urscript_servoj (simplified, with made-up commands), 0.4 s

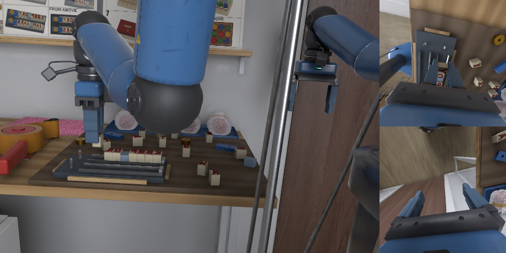R joints -14 27 85 0 -113 14, 571 -92 137, 0 0 -100, 0 100 0, 94. L joints 37 1 111 0 -112 -124, 362 430 79, 1 0 -100, 100 6 1, 25. Torso joints 773. Base. Camera -300 190 288, 97 4 -25, 6 -100 6
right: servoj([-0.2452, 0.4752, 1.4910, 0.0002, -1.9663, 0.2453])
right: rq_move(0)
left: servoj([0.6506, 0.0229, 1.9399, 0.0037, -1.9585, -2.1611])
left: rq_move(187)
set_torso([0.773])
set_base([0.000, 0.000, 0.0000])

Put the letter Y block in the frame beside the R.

left: servoj([0.6470, 0.0130, 1.9038, 0.0022, -1.9124, -2.1564])
left: rq_move(220)
set_base([0.000, 0.000, -0.0001])
